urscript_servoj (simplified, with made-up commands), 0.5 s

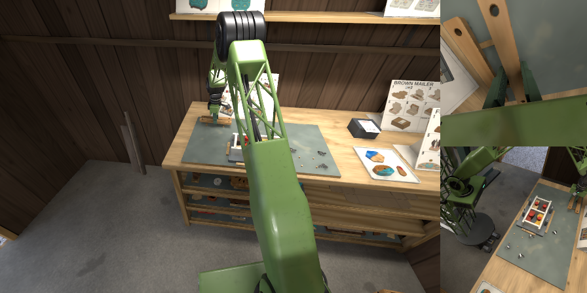R joints -4 48 87 0 46 -67, 959 63 886, 0 0 -100, -95 32 0, 27. Torso joints 606. Base. Camera 24 182 1533, 73 -11 -67, -15 -99 0
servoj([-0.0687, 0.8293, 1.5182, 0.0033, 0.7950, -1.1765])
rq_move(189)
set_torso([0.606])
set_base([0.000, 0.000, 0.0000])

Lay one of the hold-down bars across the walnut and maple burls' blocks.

servoj([-0.0105, 0.6257, 1.7445, 0.0038, 0.7706, -0.6157])
rq_move(255)
set_base([0.000, 0.000, -0.0003])
